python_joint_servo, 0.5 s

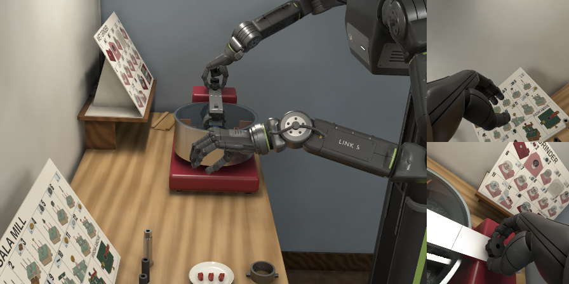R joints 15 78 -43 112 33 -50 67, 452 -403 243, -2 0 -100, 96 -29 -2, 30, tips 9 18 103, 22 61 105, 6 61 105, -8 33 48, -18 33 44. L joints -14 39 -1 121 3 -34 36, 501 310 304, 58 0 -82, -82 0 -58, 22, tips 12 -22 104, 18 -57 106, 3 -57 106, -11 -58 102, -23 -59 92. Torso joints 926. Base. Camera 528 1307 795, -4 -91 -40, -100 3 5
right.servo_j([0.267, 1.357, -0.745, 1.950, 0.567, -0.881, 1.162])
right.gripper.move(0.030)
right.move_thumb(0.009, 0.018, 0.103)
right.move_index(0.022, 0.061, 0.105)
right.move_middle(0.006, 0.061, 0.105)
right.move_ring(-0.008, 0.033, 0.048)
right.move_little(-0.018, 0.033, 0.044)
left.servo_j([-0.251, 0.675, -0.010, 2.109, 0.048, -0.586, 0.632])
left.gripper.move(0.022)
left.move_thumb(0.012, -0.022, 0.104)
left.move_index(0.018, -0.057, 0.106)
left.move_middle(0.003, -0.057, 0.106)
left.move_ring(-0.011, -0.058, 0.102)
left.move_little(-0.023, -0.059, 0.092)
torso.move(0.926)
base.move(0.000, 0.000, 0.000)

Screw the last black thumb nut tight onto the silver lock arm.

right.servo_j([0.392, 1.372, -0.804, 1.635, 1.802, -0.661, -0.771])
right.gripper.move(0.034)
right.move_thumb(0.009, 0.017, 0.104)
right.move_index(0.022, 0.063, 0.105)
right.move_middle(0.006, 0.063, 0.105)
right.move_ring(-0.008, 0.033, 0.049)
right.move_little(-0.018, 0.034, 0.045)
left.servo_j([-0.251, 0.675, -0.010, 2.109, 0.048, -0.587, 0.632])
left.move_index(0.018, -0.056, 0.106)
